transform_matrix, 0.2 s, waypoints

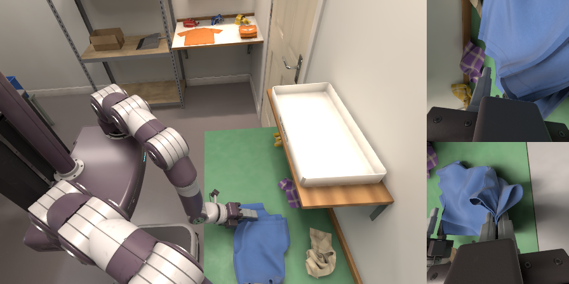R 498 -295 844, 32 55 -77, 0 -81 -58, 8. L 509 -57 825, 84 14 -53, -53 -1 -85, 22. Base. Camera 420 -443 1653, -4 68 -73, 100 -2 -7
right matrix: 0.948 -0.001 0.317 0.498 -0.185 -0.814 0.550 -0.295 0.258 -0.581 -0.772 0.844; gripper: 0.008
left matrix: 0.119 -0.530 0.840 0.509 -0.991 -0.008 0.136 -0.057 -0.065 -0.848 -0.526 0.825; gripper: 0.022
base: 0.000 0.000 0.000

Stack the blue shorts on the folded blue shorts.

right matrix: 0.947 0.000 0.320 0.498 -0.186 -0.813 0.552 -0.295 0.260 -0.582 -0.770 0.844; gripper: 0.006
left matrix: 0.112 -0.549 0.828 0.505 -0.992 -0.007 0.129 -0.027 -0.065 -0.836 -0.545 0.828; gripper: 0.026
